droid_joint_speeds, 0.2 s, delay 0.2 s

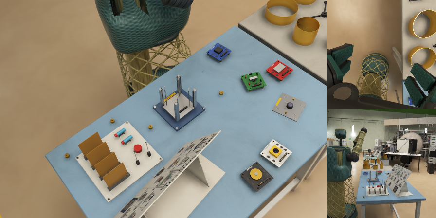R joints 152 8 43 103 -27 -63 51, 634 64 1208, 0 0 -100, 0 -100 0, 112. Torso joints 634. Base. Camera -250 -1383 2056, 9 56 -82, 96 -28 -8

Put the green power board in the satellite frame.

[-0.01, 0.00, 0.00, -0.01, 0.00, 0.00, -0.01, 0.00, 0.000, -0.002, 0.000, -0.09]
